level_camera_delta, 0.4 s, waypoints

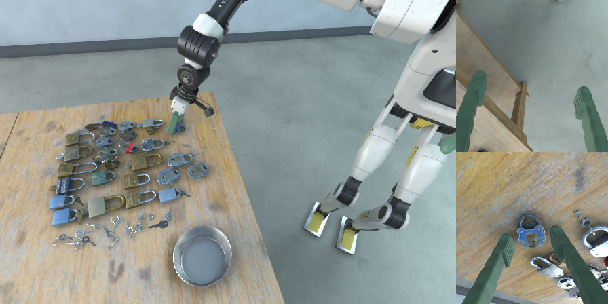R -153 631 635, -33 94 10, -30 0 -95, 52. L 486 311 254, 0 100 0, 86 0 -51, 124. Camera 655, 5 78 63, 100 -6 0

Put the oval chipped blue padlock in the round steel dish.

R501501499500501500479 L500500500
